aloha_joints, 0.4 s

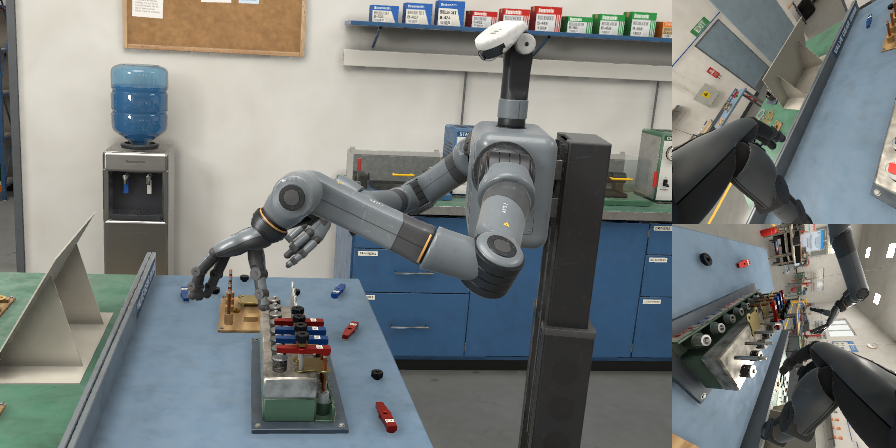R joints 35 44 -56 123 31 -39 -29, 532 53 212, 70 19 -69, -15 98 12, 45, tips 17 4 124, 27 88 125, 6 44 75, -13 40 67. L joints 2 66 16 101 67 -72 -14, 542 540 269, 5 16 -99, -96 27 -1, 96, tips 17 13 122, 29 -106 123, 6 -107 125, -18 -107 121. Torso joints 768. Base. Camera 222 1826 719, 11 -97 -23, -99 -13 5
[0.035, 1.153, 0.271, 1.764, 1.171, -1.256, -0.242, 1.00, 0.017, 0.013, 0.122, 0.029, -0.106, 0.123, 0.006, -0.107, 0.125, -0.018, -0.107, 0.121, 0.612, 0.764, -0.986, 2.143, 0.545, -0.679, -0.512, 0.47, 0.017, 0.004, 0.124, 0.027, 0.088, 0.125, 0.006, 0.044, 0.075, -0.013, 0.040, 0.067, 0.768, 0.000, 0.000, 0.000]

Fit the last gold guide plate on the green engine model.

[0.036, 1.154, 0.270, 1.764, 1.170, -1.256, -0.241, 1.00, 0.017, 0.013, 0.122, 0.029, -0.106, 0.123, 0.006, -0.107, 0.125, -0.018, -0.107, 0.121, 0.653, 0.948, -1.028, 2.014, 0.826, -0.430, -0.712, 0.47, 0.017, 0.004, 0.124, 0.028, 0.088, 0.125, 0.006, 0.044, 0.074, -0.013, 0.040, 0.067, 0.768, 0.000, 0.000, 0.000]
